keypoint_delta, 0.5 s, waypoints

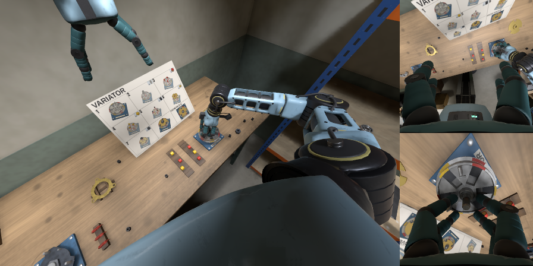R 28 550 381, -22 98 -2, 9 0 -100, 30, tips 19 -22 131, 19 24 131, -19 21 131, -19 -21 131. L -189 166 303, 0 100 0, 89 0 45, 112, tips 19 66 131, 19 -66 131, -19 -66 131, -19 66 131. Base. Camera 620, 0 83 55, 100 0 0

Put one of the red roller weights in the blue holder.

R474474470499496512471496529t500503500i500495500m500499501r500501501 L500500500500500501500500501 B500500500
